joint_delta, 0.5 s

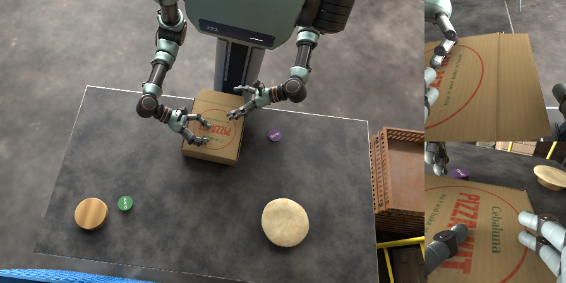R joints -17 3 106 72 -87 -16, 325 -35 90, 3 93 -36, 97 6 24, 53, tips 0 -38 145, 12 32 147, -12 33 147. L joints -53 0 132 61 -75 -19, 173 39 106, 16 -85 -50, -98 -6 -21, 123, tips 0 71 146, 12 -70 147, -12 -70 147. Torso joints 780. Base. Camera 781 82 1172, -37 -7 -93, -26 96 3

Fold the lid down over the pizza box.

R535484552482438651515t500492500i500505500m500506500 L515487455486509472501t500500500i500500500m500500500 B500500500
